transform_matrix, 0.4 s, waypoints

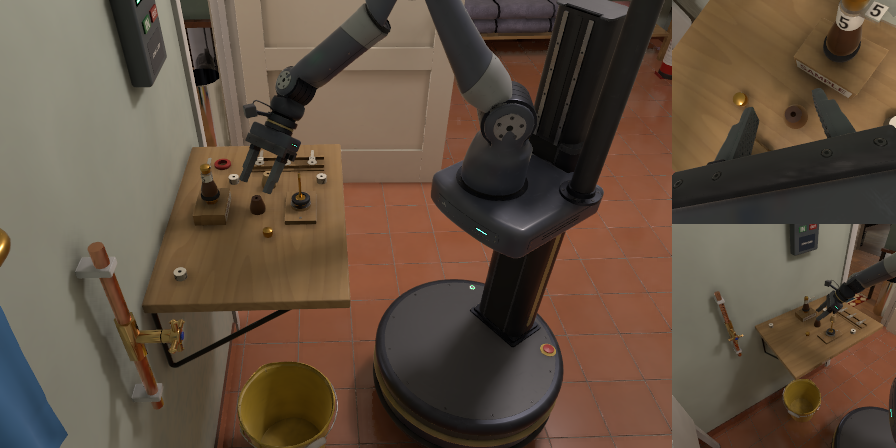R 541 -253 80, 62 19 -76, 29 -96 0, 62. Base. Camera 950 648 783, -43 -63 -65, -82 57 -1
matrix: 0.730 0.288 0.620 0.541 0.219 -0.958 0.188 -0.253 0.648 -0.002 -0.762 0.080; gripper: 0.062
base: 0.000 0.000 0.000

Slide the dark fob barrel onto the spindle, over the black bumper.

matrix: 0.732 0.299 0.612 0.543 0.228 -0.954 0.193 -0.256 0.642 -0.002 -0.767 0.019
